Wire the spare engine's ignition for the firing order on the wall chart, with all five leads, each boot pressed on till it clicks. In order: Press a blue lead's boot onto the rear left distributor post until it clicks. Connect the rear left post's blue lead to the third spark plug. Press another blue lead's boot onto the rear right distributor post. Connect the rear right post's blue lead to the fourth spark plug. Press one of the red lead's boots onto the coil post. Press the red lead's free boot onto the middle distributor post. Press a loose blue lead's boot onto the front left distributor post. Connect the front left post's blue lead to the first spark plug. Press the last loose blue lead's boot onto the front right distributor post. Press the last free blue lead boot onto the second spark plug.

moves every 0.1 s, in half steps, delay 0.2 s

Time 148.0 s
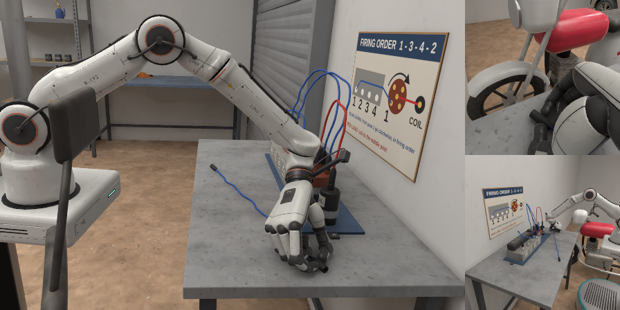C519 R551618407539585465432501426003t525548654i526583656m509561604r486557593l470556584e462505453

Rt502516494i503484493m500500496r500500496l501501496
R497504499i503484492m500500496r500501496l501501497
R497506499m500500496r500501496l500501497
Rm500500496r500501496l500501497
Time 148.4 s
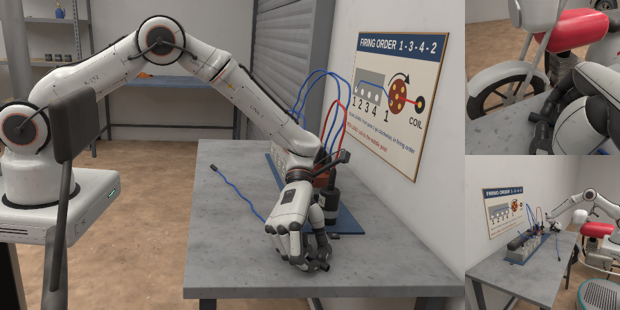C519 R551618407539585465432501426000t525551652i526581655m509561597r486557587l470557578e462505453

Rm500500496r500501496l500501497
hold
Rm500501497r499502498l500501498
hold
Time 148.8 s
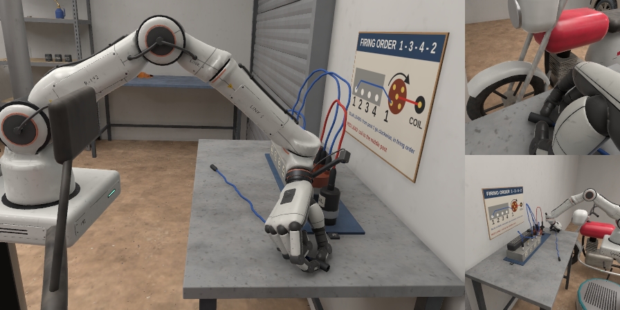C519 R551618407539585465432501426000t525551653i526581655m509562592r486558582l470558574e462505453

R497494499m500502498r499502498
R496478500499500498500
R495454504506506493500
R496434510518514491500t502511496i502488494r500501499
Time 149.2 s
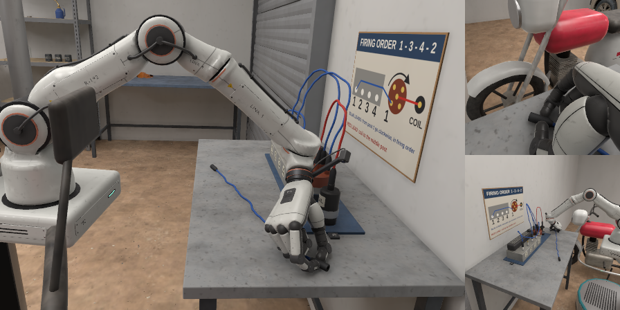C519 R551618407539585465432500426000t524551653i526581655m509563589r486560580l469559572e462505453

R493426516528522489500t503513495i503486493
R493424520535528486500t503515493i503485491
R493428526540530486500t503516492i503484490
R494432533542530487500t503518492i503482490
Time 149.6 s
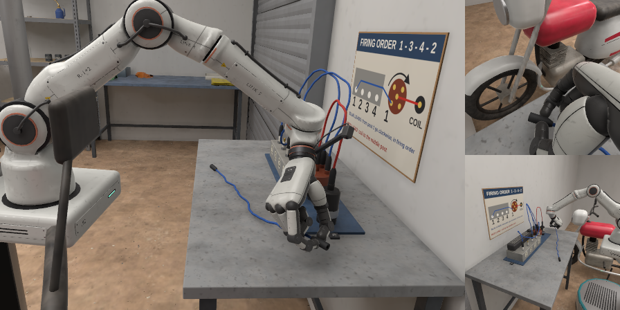C519 R550604411542586472424516437000t524551653i526581656m509564589r486561579l469559572e456497451

R493438537544530487500
R494444539544530487500
R495448541545530488500
R496452543545528488500
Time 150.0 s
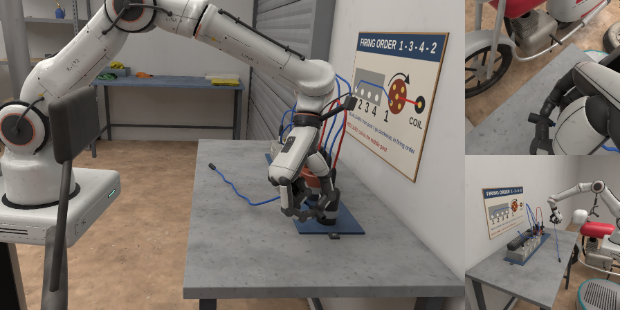C519 R549590419547587488416540465000t524552653i526581656m509564589r486561579l469559572e449489447

R496454545547528488500
R497458546547530488500
R498460548546530490500
R499464550546528490500
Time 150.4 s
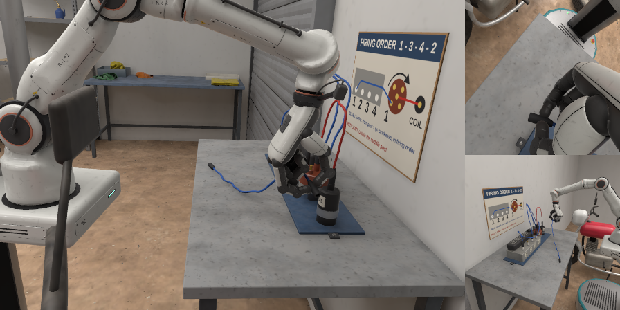C519 R549580429554584504416554500000t524552653i526581656m509564589r486561579l469559572e443484443

R500468554548528490500
R501468556548528490500
R500472558546528492500
R502476559546528492500
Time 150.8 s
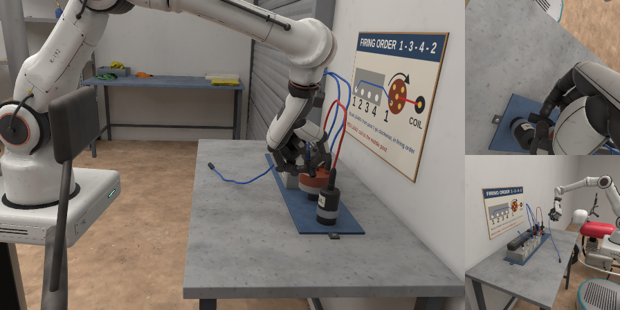C519 R550573442563576517424554537000t524552653i526581656m509564589r486561579l469559572e438480440

R506478562547528494500
R506480564547528494500
R509484565547528494500t505517492
R510486569547528494500
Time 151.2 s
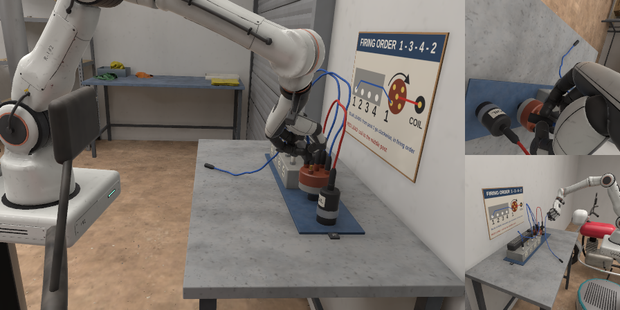C519 R552568456570566526438539568000t524552653i526581656m509564589r486561579l469559572e433477439

R516494571545526495500
R521500569542526496500
R524508559533522497500
R520512546525514497500
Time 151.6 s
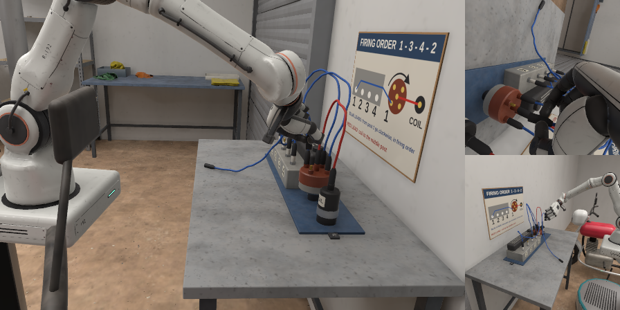C519 R556566471578555529456514589000t525551653i526581656m509564589r486561579l469559572e431476440

R517516532516506498500
R514516520
R508510510
Rt504515494i503484491
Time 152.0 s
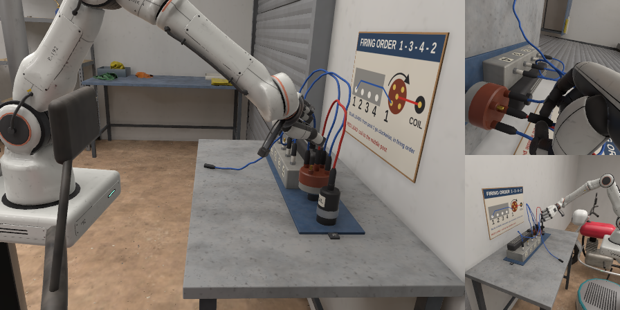C519 R562568480581550530465501594000t525551653i526581656m509564589r486561579l469559572e434478442

R497498499t504510497i502488494m500501499r500501498l500501499
Rt503507498i501491495
Rr500500499
Ri501491495m500500501r499500500l501500501
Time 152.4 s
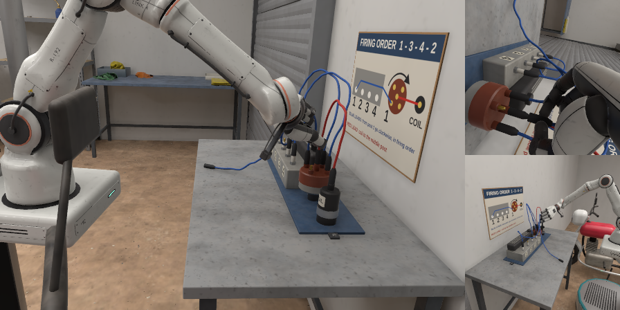C519 R562569481581550530465500594001t525551654i526581656m509565588r486562578l469560571e436479442

hold
hold
R497500499
R497508499499500498500
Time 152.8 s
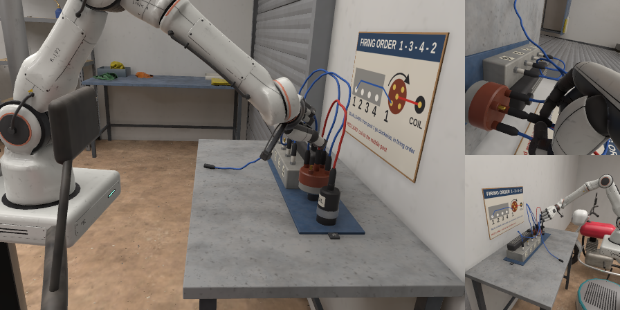C519 R562570481581550530465500594001t526550654i526581656m509565589r485562579l469560572e436479442

R497518499499500496500
R495524498499500496500
R495526498499500496500
R497522497
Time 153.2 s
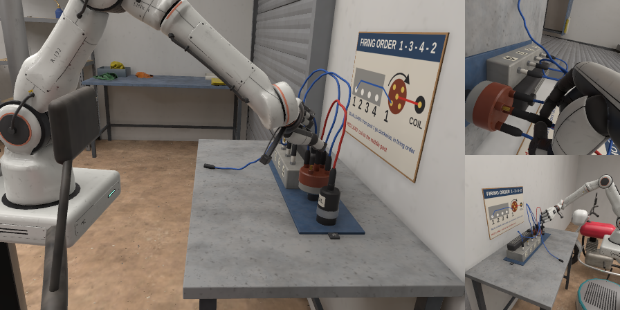C519 R562573481582549530465502594001t526550654i526581656m509565589r485562579l469560572e437479442

R497522499499500498500
R497520499
R497518499
R497514499
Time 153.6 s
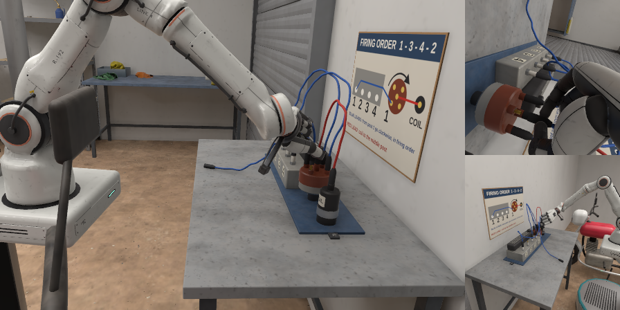C519 R562578481583548530465503594001t526550654i526581656m509565589r485562579l469560572e439481441

R497512499
R497512499
R497510499
R499510498
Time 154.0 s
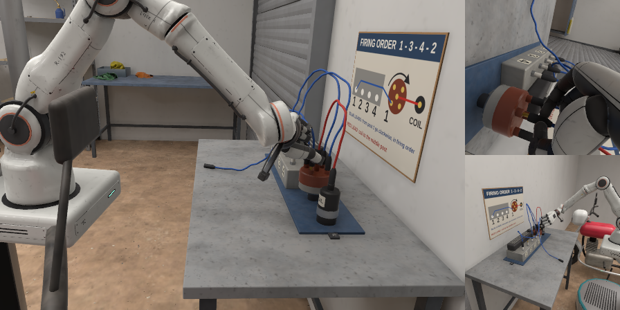C519 R562582481583548530465503594001t526550654i526581656m509565589r485562579l469560572e441482441

R499510498t502510496i502490494m500499500r500500501l500499501
R499510498t503512495i503488493
R497510499503502501500t503514494i503486492
R499512498t503515493i503484491l501500500
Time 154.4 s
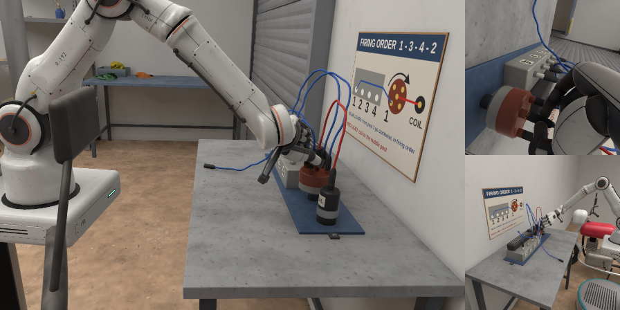C519 R562583481583547530465503594001t526551654i526581656m509564589r485561579l468560572e442483441

R499514496t504517493i503482490r500500499
R499516496503498501500t504518493
R499518496
R499520496
